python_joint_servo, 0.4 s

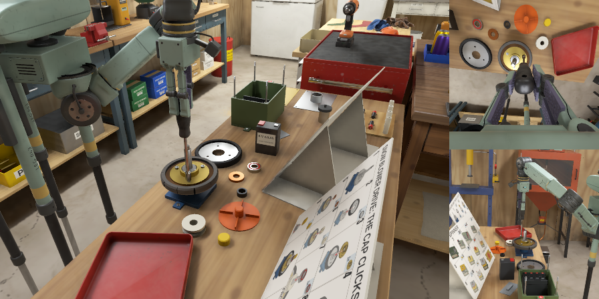R joints -34 124 66 91 52 109 -64, 620 -171 282, -2 -1 -100, -12 -99 2, 31. Torso joints 610. Base. Camera 856 -794 570, -20 83 -53, 98 22 -2
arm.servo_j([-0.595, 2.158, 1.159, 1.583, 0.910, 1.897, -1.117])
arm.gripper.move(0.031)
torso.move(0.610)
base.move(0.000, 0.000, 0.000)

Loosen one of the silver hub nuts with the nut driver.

arm.servo_j([-0.626, 2.166, 1.151, 1.612, 0.904, 1.871, -2.082])
arm.gripper.move(0.022)
torso.move(0.609)
